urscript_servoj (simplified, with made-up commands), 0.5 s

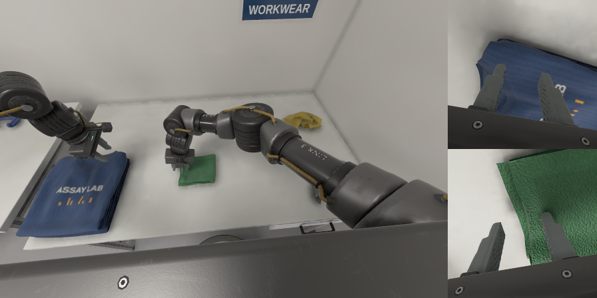R joints 72 -19 -100 50 -66 -6 -22, 488 156 801, -1 19 -98, 1 -98 -19, 45. L joints 107 56 -123 110 -65 -3 52, 496 406 941, 14 0 -99, -99 -1 -14, 40. Torso joints 766. Base. Head -5 55. Camera 122 -6 1451, 57 -5 -82, -9 -100 0
right: servoj([1.2600, -0.3383, -1.7404, 0.8729, -1.1535, -0.1091, -0.3914])
right: rq_move(150)
left: servoj([1.8700, 0.9731, -2.1427, 1.9198, -1.1278, -0.0601, 0.9131])
left: rq_move(162)
set_torso([0.766])
set_base([0.000, 0.000, 0.0000])
set_head([-0.0864, 0.9610])

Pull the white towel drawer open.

right: servoj([1.2325, -0.2786, -1.6942, 0.9574, -1.0471, -0.1263, -0.4091])
right: rq_move(137)
set_base([0.000, 0.000, -0.0001])
set_head([-0.0836, 0.9601])
